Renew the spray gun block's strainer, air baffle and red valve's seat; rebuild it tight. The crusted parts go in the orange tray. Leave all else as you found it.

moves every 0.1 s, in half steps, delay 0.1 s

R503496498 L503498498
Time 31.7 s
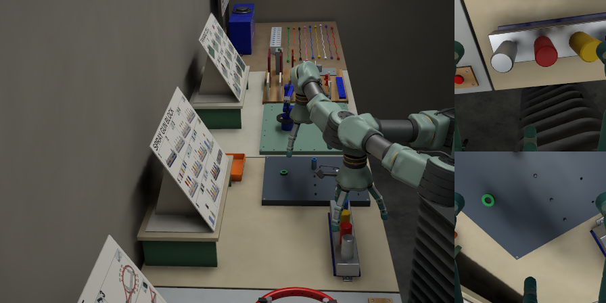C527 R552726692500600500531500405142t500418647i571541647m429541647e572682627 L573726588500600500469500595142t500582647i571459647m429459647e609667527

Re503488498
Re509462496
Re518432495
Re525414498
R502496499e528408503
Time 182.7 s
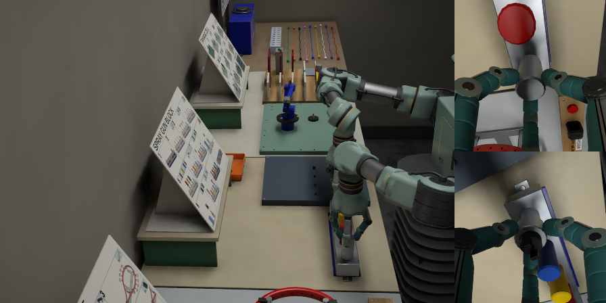C527 R574739642500600500553500415034t500476647i522512647m479513646e577681712 L569738578500600500597500525030t500523646i520489647m480489647e603673517

R504496501500450500500t500497499i502501499m497501499 L502494502500450500500t500504499i503499499m498499499
R502494502500404500500 L502494502500404500500
R502494502500366500500i501501500m498501500 L502494502500366500500t500501500
R502492502500348500500 L502492502500348500500m498499500e496510501
R502494502500342500500t500499501i501501501m499501501 L502494502500342500500i501499500
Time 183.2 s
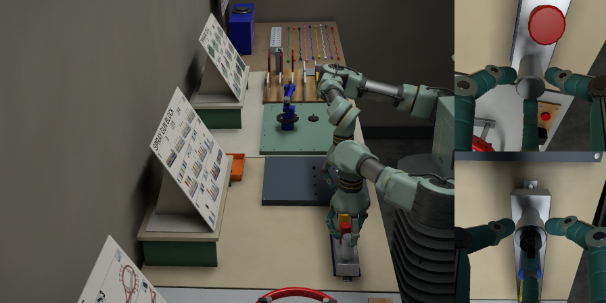C527 R575738642500600500593500462039t500473646i524514646m476514646e578677712 L569737578500600500564500577036t500526646i523488646m478488646e602675517

R502494502500340500500 L502496502500340500500t500501500m498499500
R502496502500340500500m499500500 L502496502500340500500m499499500
R502498502500340500500t500499500m499500500 L502498502500340500500
R502498502500340500500 L502498502500340500500t500500501
R503498504500338500500 L502498502500340500500t500500501
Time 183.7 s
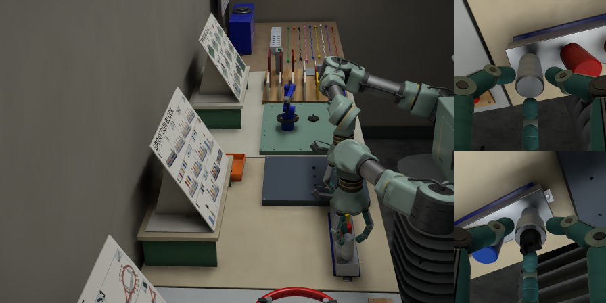C527 R575738642500600500575500566042t500471647i525514647m475514646e580671711 L569737578500600500459500591039t500527646i523487646m476486647e602678516

R502498502498338500500 L504496501500338500500
R503498504500338500500 L502496502500338500500
R502498502500340500500 L502498502500338500500
R502498502500340500500 L502498502500340500500
R502496502500340500500 L502498502500340500500
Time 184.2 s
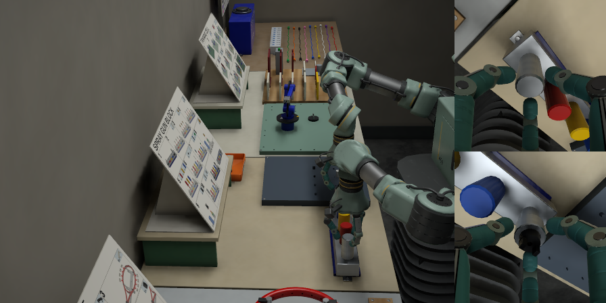C527 R575738642500600500473500596042t500471646i525514647m475514646e581667711 L569737578500600500400500503039t500527647i523487646m476486647e601683516

R502496502500340500500 L502496502500340500500
R502496502500340500500 L503496504500340500500
R502498502500340500500 L503498504500340500500
R502500502500338500500 L503500504500340500500
R502502502500338500500 L502502502500340500500
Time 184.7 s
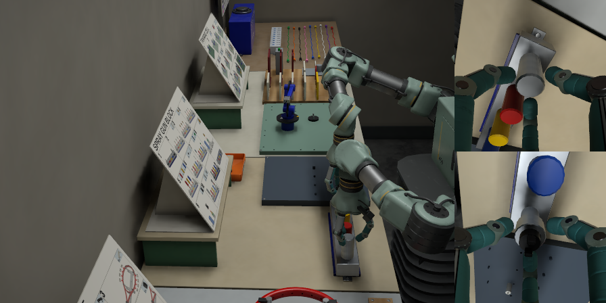C527 R575738642500600500402500518042t500471646i525514647m475514646e582663710 L569737578499600500453500412039t500527647i523487646m476486647e599689516

R502502502500338500500 L502504502500340500500
R502504502500348500500 L502504502500346500500
R502502502500390500500 L502502502500388500500
R502500502500438500500 L502500502500436500500
hold
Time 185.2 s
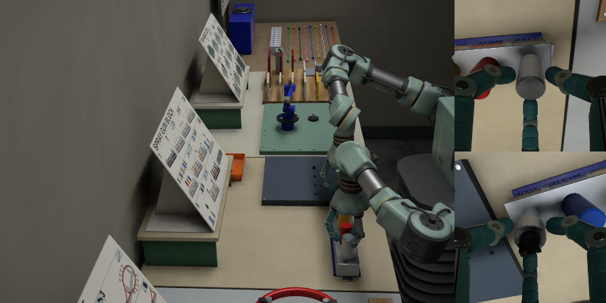C527 R575739642500600500426500433042t500471646i525514647m475514646e583662710 L569738578500600500542500409039t500527647i523487646m476486647e598695517

hold
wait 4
R502500502
hold
hold
Rt500505500i495498500m504498500 Lt500494500i496502500m504502500
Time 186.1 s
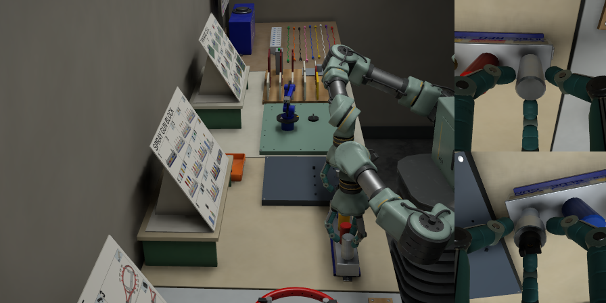C527 R575739642500600500428500431042t500471646i525514647m475514646e583662709 L569738578500600500544500410039t500527647i523487646m476486647e598695517

hold
Rt500505500i495497500m504498500 Lt500494500m504502500
Rt500505500i495497500m504498500 L502496502t500500499i496502500m504502500
Rt500499500i500499500m504498500 Lt500500499i501500500m504503500
Rt500503498i495497497m504497498 Lt500494498i496503498m505503498
Rt500510495i487492493m512493494 Lt500487496i488507494m512507494
